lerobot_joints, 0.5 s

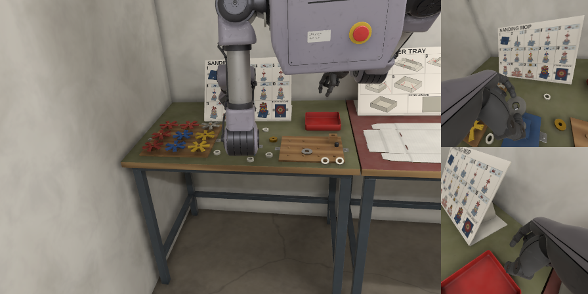R joints 37 -7 58 23 -66 -13, 648 -99 904, -15 33 -93, 94 33 -4, 18, tips 14 24 124, 23 70 125, 5 43 74, -11 40 66, -27 38 59. L joints -18 1 130 -1 -72 41, 391 262 953, 18 -36 -92, -85 -52 4, 21, tips 16 -21 109, 23 -69 110, 5 -45 62, -12 -43 55, -28 -41 51. Torso joints 553. Base. Camera -917 151 1494, 87 14 -47, 11 -99 -10
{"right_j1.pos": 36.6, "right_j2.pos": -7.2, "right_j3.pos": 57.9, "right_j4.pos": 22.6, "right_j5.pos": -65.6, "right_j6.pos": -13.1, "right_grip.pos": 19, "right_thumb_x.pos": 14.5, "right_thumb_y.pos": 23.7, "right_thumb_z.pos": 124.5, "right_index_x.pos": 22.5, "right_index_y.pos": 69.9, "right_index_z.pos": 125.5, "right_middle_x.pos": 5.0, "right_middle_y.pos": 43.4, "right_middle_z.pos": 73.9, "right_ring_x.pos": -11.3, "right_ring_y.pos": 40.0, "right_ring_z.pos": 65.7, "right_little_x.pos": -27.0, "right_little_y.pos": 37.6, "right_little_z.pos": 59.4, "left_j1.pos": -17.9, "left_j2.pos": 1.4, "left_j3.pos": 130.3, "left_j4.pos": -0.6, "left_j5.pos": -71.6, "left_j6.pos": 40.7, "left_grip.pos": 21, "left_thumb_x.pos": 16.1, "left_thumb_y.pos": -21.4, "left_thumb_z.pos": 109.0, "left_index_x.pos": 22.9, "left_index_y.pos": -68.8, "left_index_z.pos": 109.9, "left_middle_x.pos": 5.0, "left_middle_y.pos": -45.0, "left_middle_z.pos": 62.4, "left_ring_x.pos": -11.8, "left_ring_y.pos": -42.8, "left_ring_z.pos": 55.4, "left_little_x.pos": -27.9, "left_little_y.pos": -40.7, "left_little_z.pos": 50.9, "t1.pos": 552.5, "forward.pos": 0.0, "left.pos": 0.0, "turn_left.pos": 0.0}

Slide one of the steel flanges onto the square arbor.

{"right_j1.pos": 36.6, "right_j2.pos": -7.2, "right_j3.pos": 57.9, "right_j4.pos": 22.6, "right_j5.pos": -65.6, "right_j6.pos": -13.1, "right_grip.pos": 18, "right_thumb_x.pos": 14.5, "right_thumb_y.pos": 23.9, "right_thumb_z.pos": 124.4, "right_index_x.pos": 22.6, "right_index_y.pos": 70.3, "right_index_z.pos": 125.3, "right_middle_x.pos": 5.0, "right_middle_y.pos": 43.4, "right_middle_z.pos": 73.2, "right_ring_x.pos": -11.4, "right_ring_y.pos": 40.0, "right_ring_z.pos": 65.8, "right_little_x.pos": -27.4, "right_little_y.pos": 37.9, "right_little_z.pos": 59.7, "left_j1.pos": -19.7, "left_j2.pos": 1.1, "left_j3.pos": 123.3, "left_j4.pos": -0.9, "left_j5.pos": -62.7, "left_j6.pos": 40.6, "left_grip.pos": 6, "left_thumb_x.pos": 18.3, "left_thumb_y.pos": -31.1, "left_thumb_z.pos": 105.5, "left_index_x.pos": 21.9, "left_index_y.pos": -60.2, "left_index_z.pos": 106.1, "left_middle_x.pos": 5.0, "left_middle_y.pos": -44.8, "left_middle_z.pos": 63.1, "left_ring_x.pos": -11.6, "left_ring_y.pos": -42.6, "left_ring_z.pos": 55.6, "left_little_x.pos": -27.6, "left_little_y.pos": -40.3, "left_little_z.pos": 50.9, "t1.pos": 552.5, "forward.pos": 0.0, "left.pos": -0.1, "turn_left.pos": 0.0}
